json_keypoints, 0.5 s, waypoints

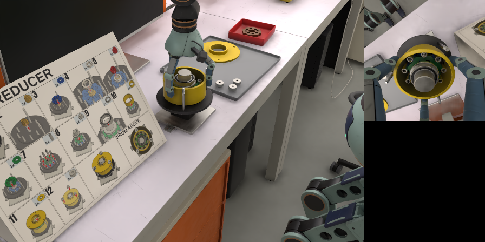R 458 177 111, 0 0 -100, 87 49 0, 107, tips 0 -63 147, 54 30 147, -52 30 147. Base. Camera -3 918 657, 42 -67 -61, -85 -53 0
{"arm": {"points": [457.4, 176.9, 231.3, 402.3, 145.7, 111.1, 513.5, 207.9, 111.5], "thumb": [0.0, -63.0, 146.7], "index": [53.9, 30.5, 146.6], "middle": [-52.2, 30.1, 146.7]}, "base": [0.0, 0.0, 0.000]}

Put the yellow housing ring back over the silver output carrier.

{"arm": {"points": [457.4, 176.9, 223.1, 399.2, 143.9, 102.8, 516.7, 209.6, 103.3], "thumb": [0.0, -67.6, 146.6], "index": [58.1, 32.9, 146.4], "middle": [-56.2, 32.1, 146.5]}}
